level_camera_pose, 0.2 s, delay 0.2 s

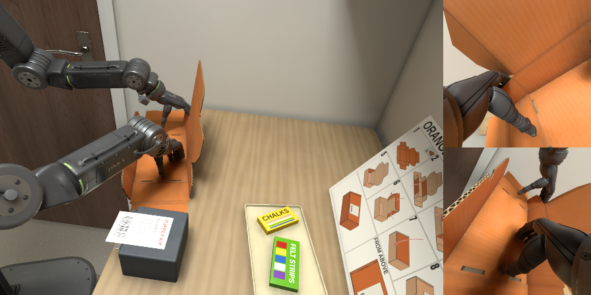R -107 576 662, 15 99 1, 19 -4 98, 61, tips 13 2 104, 18 76 106, 4 75 105, -11 76 102, -22 75 92. L -100 555 847, 9 100 -1, -96 9 -25, 81, tips 12 10 103, 17 -91 103, 3 -90 105, -11 -90 103, -24 -88 86. Base. Camera 1442, 4 60 80, 100 -7 0
R473644415515599501519496598061t500500500i500500500m500500500r500500500l500500500 L475639462509600499404509475081t500500500i500500500m500500500r500500500l500500500 B500500500

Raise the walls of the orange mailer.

R473644417504600500528499596069t500496500i500505500m500505500r500505500l499507498 L475639462510600499404509475064t500484501i501507502m500516500r500514500l501509505
